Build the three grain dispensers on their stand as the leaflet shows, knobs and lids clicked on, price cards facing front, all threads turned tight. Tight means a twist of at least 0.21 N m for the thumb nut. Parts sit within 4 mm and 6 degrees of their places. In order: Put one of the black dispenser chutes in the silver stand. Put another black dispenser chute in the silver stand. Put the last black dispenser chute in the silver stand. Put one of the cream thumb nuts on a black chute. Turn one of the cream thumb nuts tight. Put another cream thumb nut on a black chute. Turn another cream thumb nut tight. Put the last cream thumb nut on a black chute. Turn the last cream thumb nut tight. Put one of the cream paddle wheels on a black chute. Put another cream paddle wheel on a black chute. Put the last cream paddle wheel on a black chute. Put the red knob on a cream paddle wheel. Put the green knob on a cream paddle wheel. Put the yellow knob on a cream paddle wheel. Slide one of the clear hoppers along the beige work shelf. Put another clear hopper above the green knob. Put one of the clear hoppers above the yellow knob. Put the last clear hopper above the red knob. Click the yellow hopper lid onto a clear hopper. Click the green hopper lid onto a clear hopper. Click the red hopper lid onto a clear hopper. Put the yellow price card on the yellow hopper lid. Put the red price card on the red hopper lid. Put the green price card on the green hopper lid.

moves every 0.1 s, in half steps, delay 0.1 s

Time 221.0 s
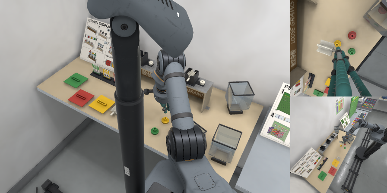C543 R530752501513596524551514415011e522637445

R540476518
R513492506
hold
hold
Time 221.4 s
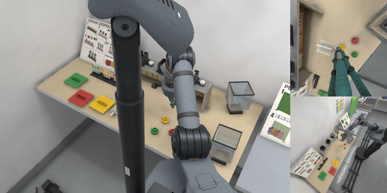C543 R538748503513596524550514415011e530634445

B500501500
B499507500
B499517500
B500529500
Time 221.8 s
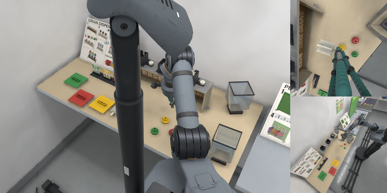C543 R536748504513596524550515415011e529634445

B500539500
B500549500
B500556500
B500561499
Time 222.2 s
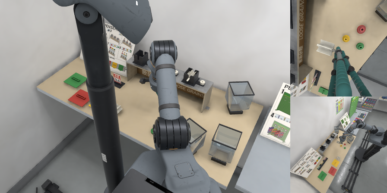C543 R521748514513596524550514415011e515634454

B500564499
B499564500
B499562500
B500559500
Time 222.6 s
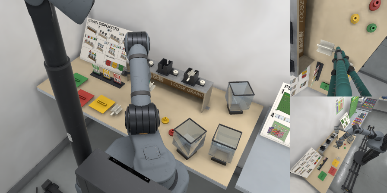C543 R497748530514596524550514415011e492634469

B500552500
B500544500
B500534500
B500523500
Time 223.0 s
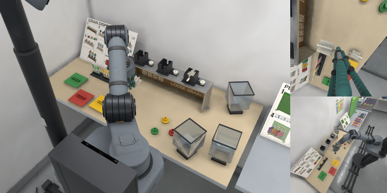C543 R477748543514596524550514415011e469634484

B500511500
hold
hold
hold
